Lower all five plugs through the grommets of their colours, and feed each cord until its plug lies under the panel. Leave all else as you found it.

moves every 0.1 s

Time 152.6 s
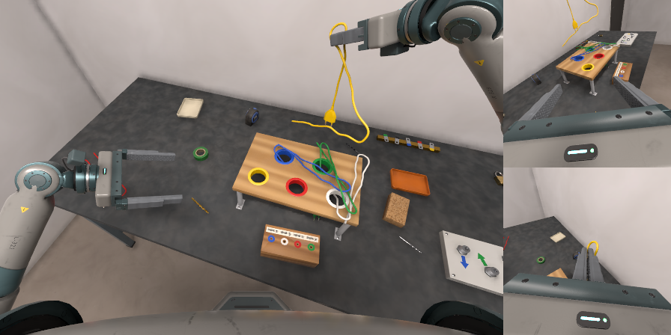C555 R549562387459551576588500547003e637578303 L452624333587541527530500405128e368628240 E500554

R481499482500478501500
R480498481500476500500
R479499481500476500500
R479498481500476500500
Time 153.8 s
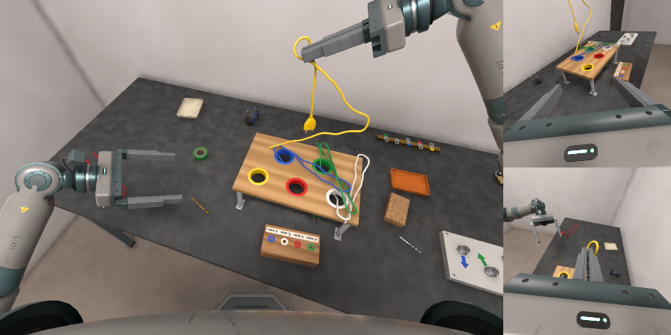C555 R528562369416550521524500597003e632581307 L452624333587541527530500405128e368628239 E500554

R480499480500476500500
R479499480500476500500
R479499480500476500500
R478500479500478499500
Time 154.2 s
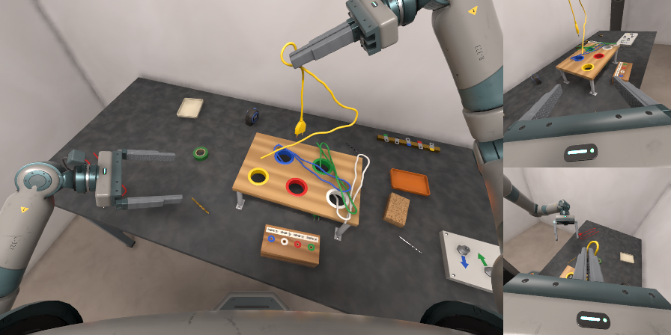C555 R521562363413550497496500600003e623581315 L452624333587541527530500405128e368628239 E500554

R477503478500479499500
R476504477501482498500
R476505477501484498500
R477506478501486498500
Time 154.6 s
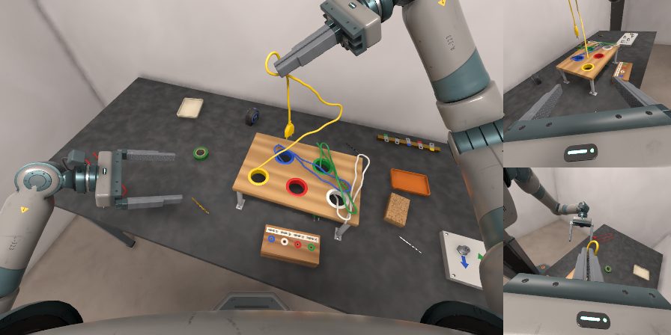C555 R513563356417551478474500597003e614581321 L452624333587541527530500405128e368628239 E500554

R479507480501489498500
R481507482501491498500
R483506483501494498500
R485506484501496498500
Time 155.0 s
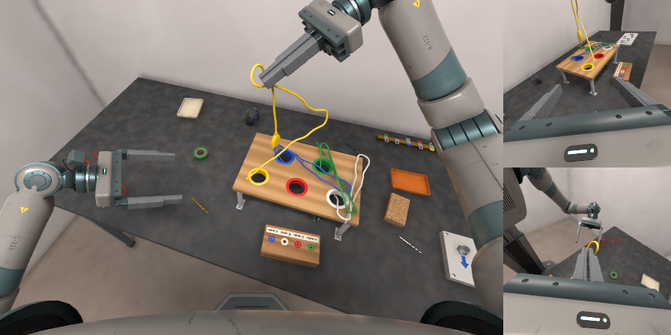C555 R506566350421554469463500593003e608581324 L452624333587541527530500405128e368628239 E500554

R487505487501498498500
R490505489501499498500
R493504492
hold
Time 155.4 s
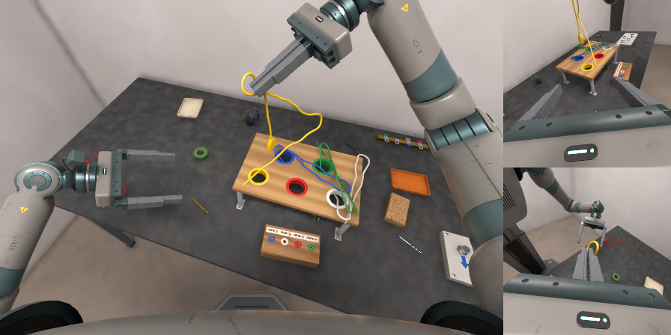C555 R502568346423556468461500592003e606582325 L452624333587541527530500405128e368628239 E500554

R499500497
R500499498
hold
hold
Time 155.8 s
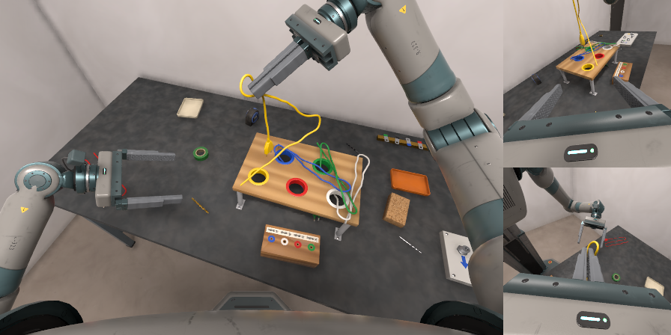C555 R501568346423556468461500592003e606582325 L452624333587541527530500405128e368628239 E500554

hold
hold
R502499498
hold
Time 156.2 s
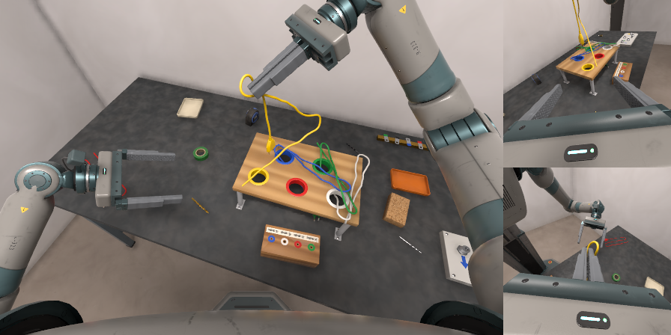C555 R501568346423556468461500592003e606582325 L452624333587541527530500405128e368628239 E500554

hold
hold
hold
hold
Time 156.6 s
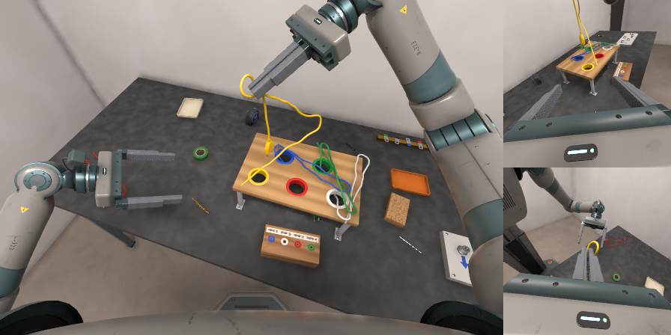C555 R501568346423556468461500592003e606582325 L452624333587541527530500405128e368628239 E500554

hold
hold
hold
hold
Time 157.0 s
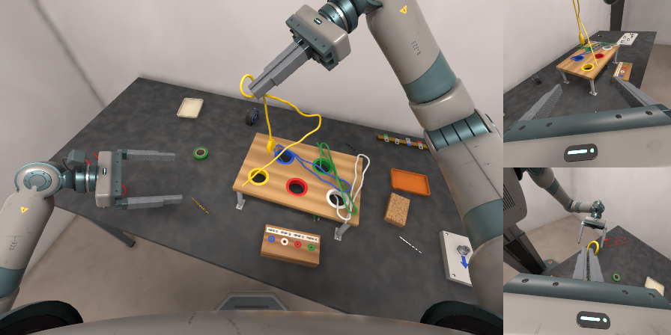C555 R501568346423556468461500592003e606582325 L452624333587541527530500405128e368628239 E500554

hold
hold
hold
hold
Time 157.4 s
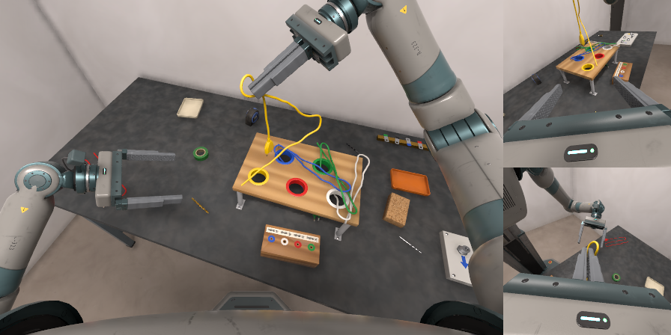C555 R501568346423556468461500592003e606582325 L452624333587541527530500405128e368628239 E500554

hold
hold
hold
hold
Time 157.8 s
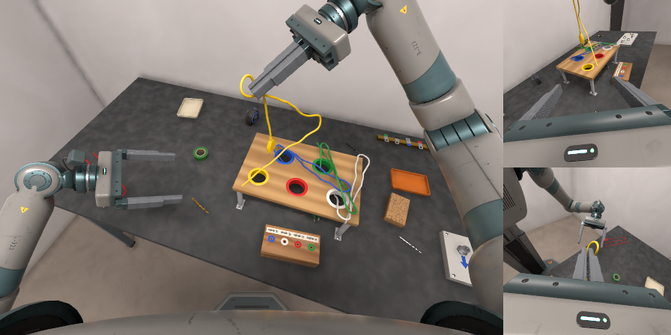C555 R501568346423556468461500592003e606582325 L452624333587541527530500405128e368628239 E500554

R500502498500499500500
R499505497500498500500
R497511495500497500500
R495516493500496500500
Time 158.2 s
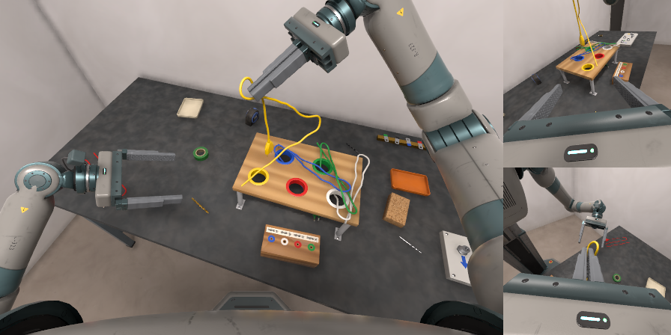C555 R501570345424556467460500592003e605583325 L452624333587541527530500405128e368628239 E500554

R493520491500496500500
R492522491500496500500
R492522491500495500500
R493523491500495499500
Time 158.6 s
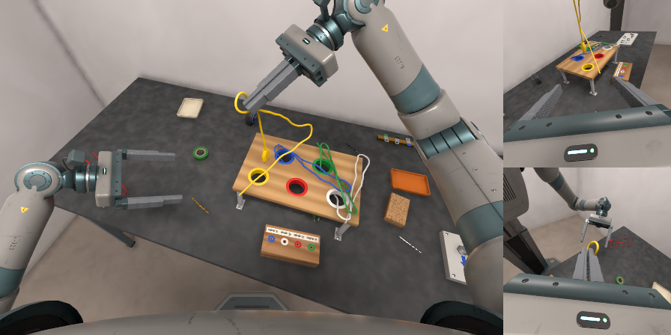C555 R498577343426555463455500589003e603588325 L452624333587541527530500405128e368628239 E500554

R493523491500495499500
R493522491501496500500
R494521492501496500500
R495520493500496500500
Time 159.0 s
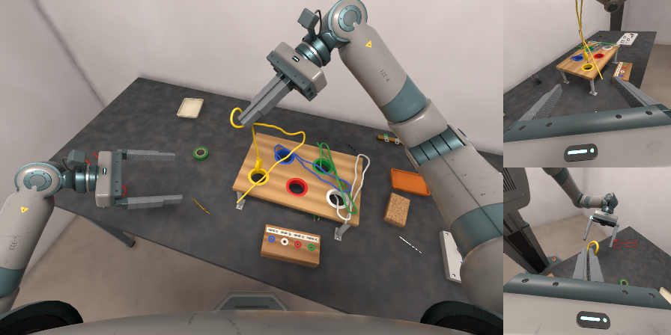C555 R495585340428556459451500587003e601592324 L452624333587541527530500405128e368628239 E500554

R497519495
R499521497
R501526498
R502530499
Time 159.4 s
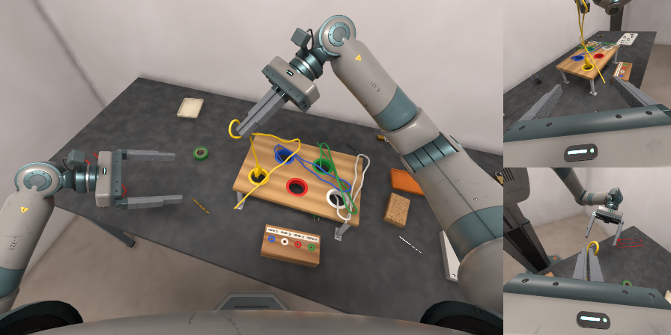C555 R494592340429556457448500586003e600596322 L452624333587541527530500405128e368628239 E500554

R503534499
R502536499
R499538497502500498500
R495538494504500495500
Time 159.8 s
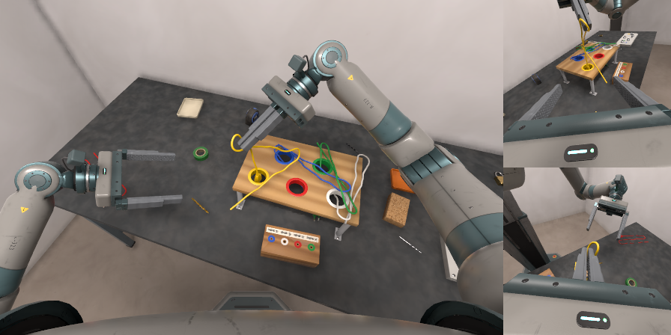C555 R495604339429556457448500586003e601602318 L452624333587541527530500405128e368628239 E500554

R488539489507500489500
R482539484510500485500
R479538482512500482500
R479537482513500481500
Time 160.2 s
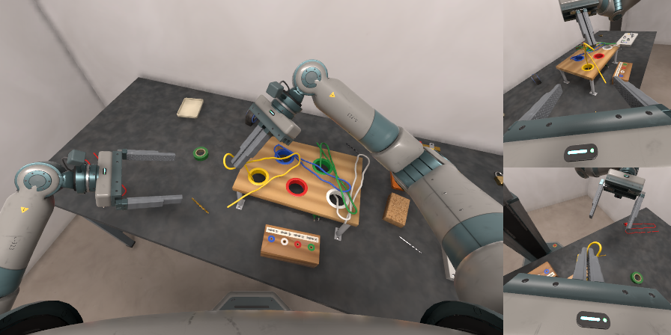C555 R489618335439570463448500586003e597603319 L452624333587541527530500405128e368628239 E500554

R484536485513500480500
R489534489513500480500
R495532492513500480500
R499530494513501480500
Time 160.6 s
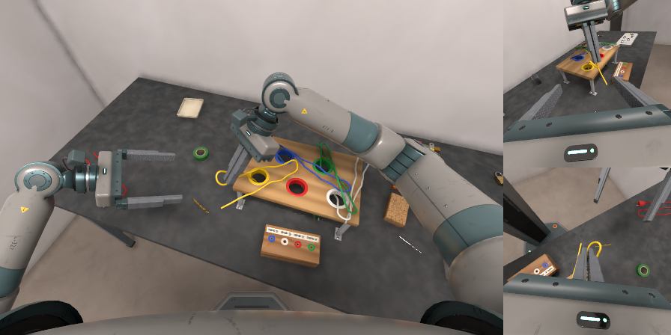C555 R485630332457587474448500585003e589601324 L452624333587541527530500405128e368628239 E500554

R501528495512500480500
R505526498511500482500
R512521504509500486500
R521516510506500491500
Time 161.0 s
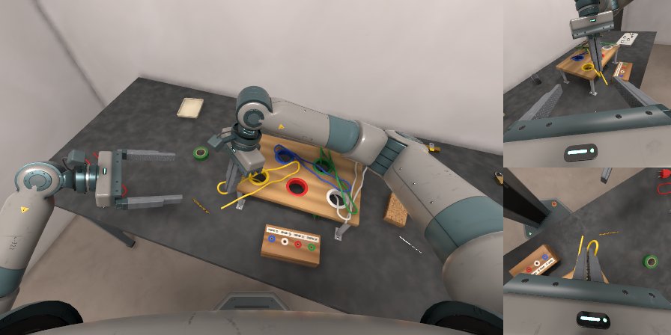C555 R486640331477596486448500586003e582598327 L452624333587541527530500405128e368628239 E500554

R530510516
R536506519
R536505521500500501500
R534505520498500503500
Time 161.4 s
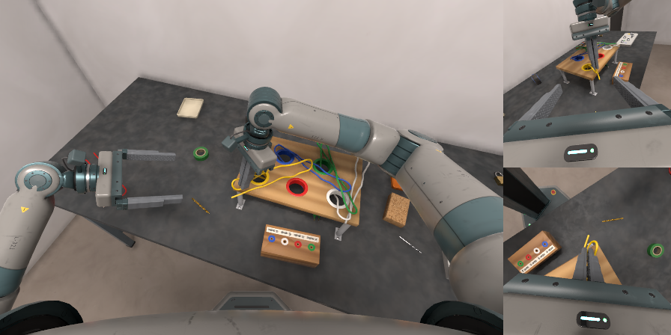C555 R496643337480597488448500586003e590596326 L452624333587541527530500405128e368628239 E500554

R529506517496500507500
R524506513493500511500
R518506509492500513500
R513505506493501513500
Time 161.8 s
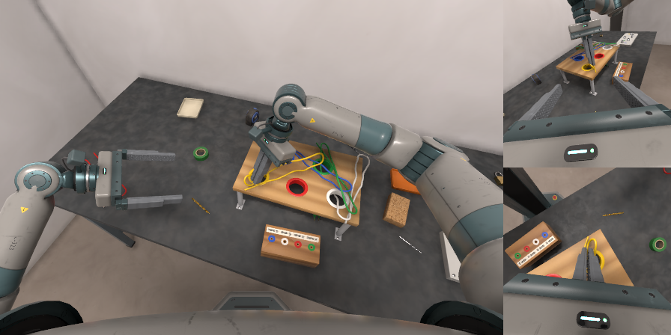C555 R504645342470594481448501585003e601598321 L452624333587541527530500405128e368628239 E500554

R508503504495501509500
R504502501
hold
R501500499
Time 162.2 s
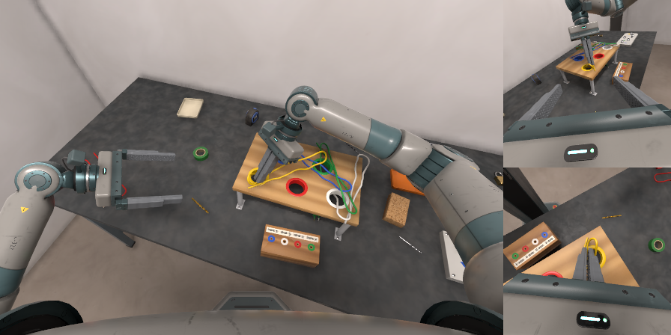C555 R506646343463590478449500586003e604600318 L452624333587541527530500405128e368628239 E500554

hold
hold
hold
R501500499500499500510 L496500501500498500500
L489503504499495501491
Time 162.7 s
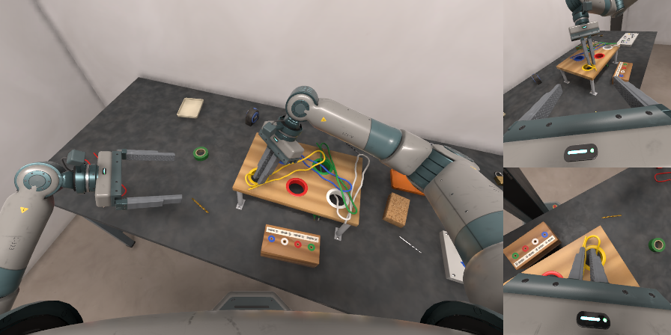C555 R506646343463590477448500586013e604600317 L451624333587541528531500405128e368628239 E500554

L476507510499490501500
R501498499500500500509 L465510515498485502482
R501494499 L454513520498481502500
R502489499500500500504 L448515523497478502473
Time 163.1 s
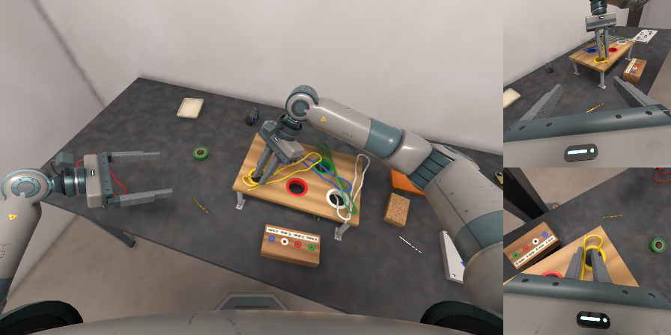C555 R506645343463590477448500586026e604600318 L439627339580543541546499411110e367627234 E500554

R503478500e500494504 L444517525497476502500
R504468501500501501500 L442517525497476502491
R507460501500502502500 L442517526497475503500e505503487
R512459500500504503500 L441517525496475503491e506504491
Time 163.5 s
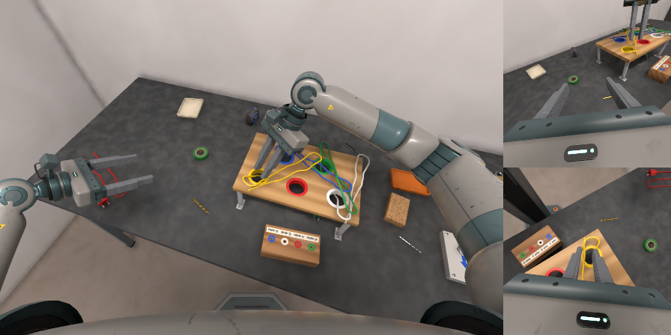C555 R508635344462590478449500586026e605597319 L420633348565547560569497428083e367627227 E500554

R518466497499508505500 L442516525496475503500e508506496
R524475494499512508505 L441517525497475503491
R530485492498516511500 L442516526497475503500
R533491490498519512504 L442517526497475503491
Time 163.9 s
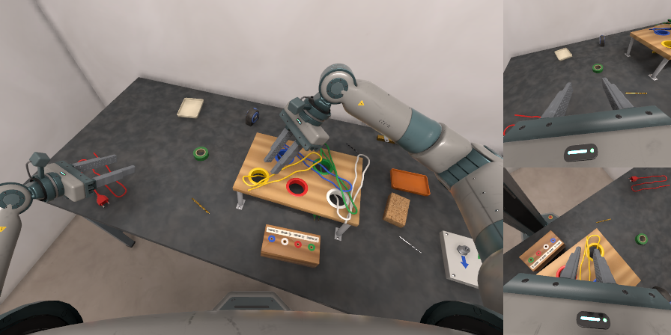C555 R515627342451586483462497593034e616595313 L400640357545551574587496450065e370629225 E500554

R535495489498520513500 L441516525497475503500
R535496489498520513503 L441517525496475503491
R535496489498520514500 L440516525496475503500
R535496489498520514500 L441516526497475503493
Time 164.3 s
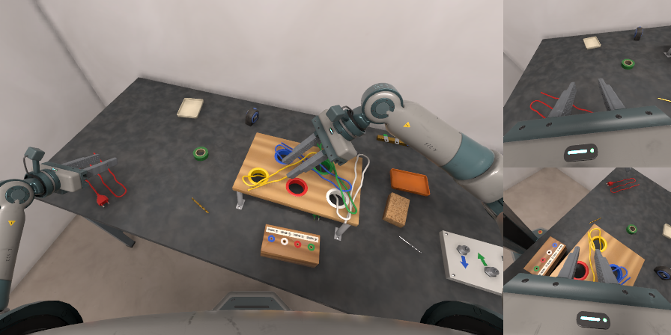C555 R527626339436577495486494599037e633597295 L380646366522555580597497476049e373632229 E500554

R535496489498521514500 L441517525497476503500
R536496489499521513505 L443519524497476503496
R536496488499521513500 L445521523497478502500
R535496488498520513500 L448523522498480502500
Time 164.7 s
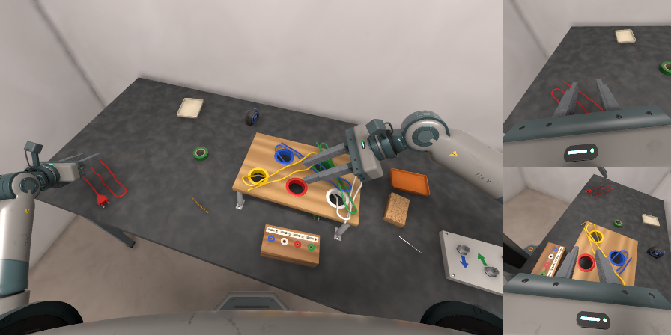C555 R538625335426566512512496599042e648594273 L360652374499558581600499502045e377636238 E500554

R532496489498518512500 L451526521499483501500
R528497492499516511503 L453528520500485501500
R520497494499512508500 L458528518500487501500
R514499495500508506500 L463525516500489501500
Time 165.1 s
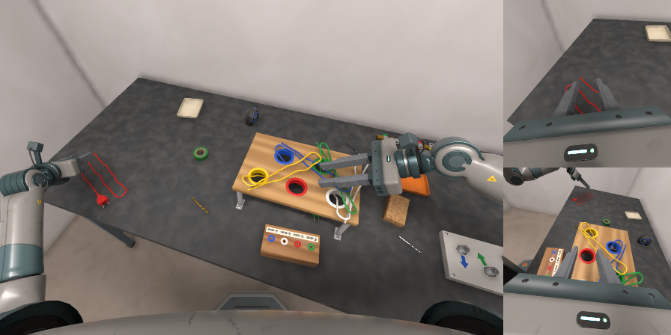C554 R547624333422557524529500596045e658585255 L345662381485559580598499519045e381638248 E500554

R507499497500504503500 L472519512500491501500
L481513508500494501500
L490507504500496501500
hold
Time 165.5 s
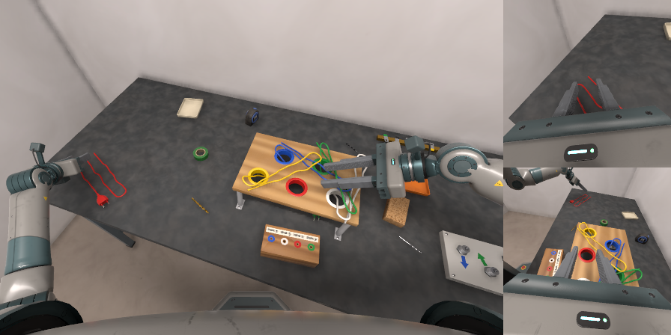C555 R549624332421556526532500595045e659582252 L339667384480559578597500525045e383638253 E500554

L499500500500499500500
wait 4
R499499499
hold
hold
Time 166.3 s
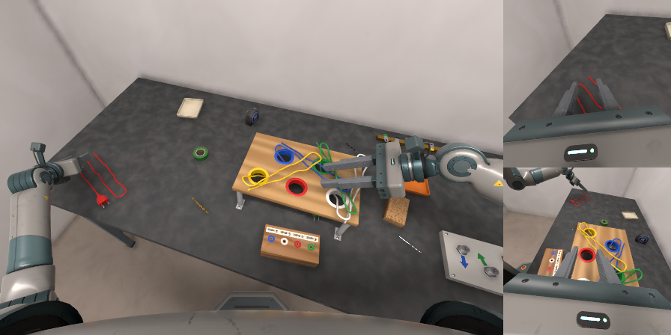C555 R548624332421556526532500595045e659582252 L338667384479559578597500526045e383638253 E500554

hold
L498504502500498500494
L497511505500496500482
L495520510500492500500
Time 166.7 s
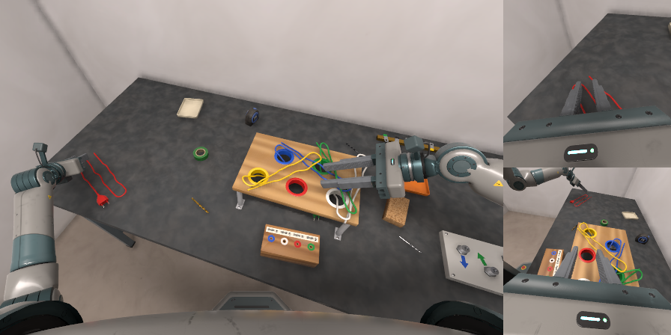C554 R548624332421556526532500595045e659582252 L338669386477559578596500528027e385639255 E500554

L494527512500490500497
L495529510500491500500
L496527506
L498521502
